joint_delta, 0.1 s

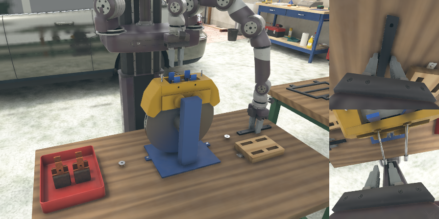R joints -52 3 43 111 1 22 -128, 236 40 1054, 0 1 -100, 0 -100 -1, 28. L joints 40 80 36 52 1 11 -131, 347 430 713, 1 0 -100, 100 0 1, 36. Torso joints 848. Base. Camera 1196 -398 1377, -82 33 -46, 37 93 1

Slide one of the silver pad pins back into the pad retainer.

R501512511496501481498500 B500500500
